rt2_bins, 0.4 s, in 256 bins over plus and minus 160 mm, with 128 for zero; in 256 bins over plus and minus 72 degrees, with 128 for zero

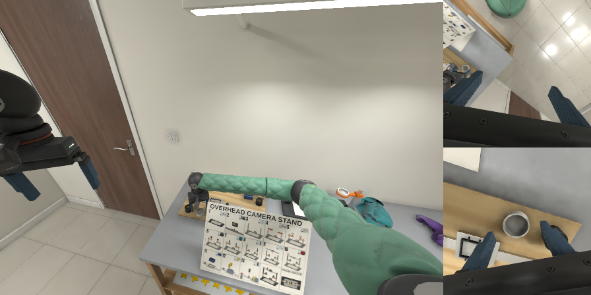R 729 -70 62, -1 0 -100, -1 100 0, 74. L 499 255 538, 0 0 -100, 0 100 0, 110. Base. Camera 151 -24 797, 83 -25 -50, -29 -96 0

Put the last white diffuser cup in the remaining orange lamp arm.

0 128 128 124 128 128 127 83 128 128 128 128 128 128 0 128 128 128
